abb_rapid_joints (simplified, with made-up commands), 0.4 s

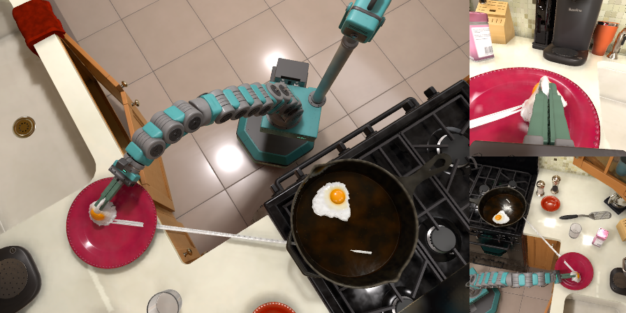R joints 46 13 0 5 26 15 157, 686 -529 1064, 87 -46 -19, -46 -89 0, 1. Torso joints 211. Camera 714 -115 2110, -23 -5 -97, -20 98 0
MoveAbsJ [46.1,13.3,0.3,4.7,26.1,15.3,157.0], v10, fine, tool0;
g_MoveTo 0.5;
Set_torso [210.8];

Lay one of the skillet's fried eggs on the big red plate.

MoveAbsJ [47.8,12.7,-0.2,4.1,21.3,20.1,161.6], v150, fine, tool0;
g_MoveTo 3.7;
